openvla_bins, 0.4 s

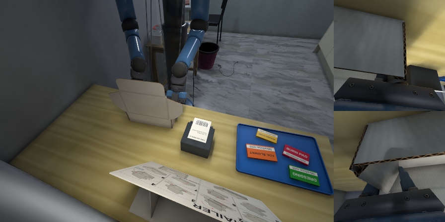R -169 -14 821, -14 96 25, 96 19 -19, 48. L 37 23 784, -11 97 20, 96 16 -24, 13. Base. Camera 635, -7 -66 -75

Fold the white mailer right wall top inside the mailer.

125 129 130 125 117 138 131 128 128 128 128 128 128 22 128 128 128
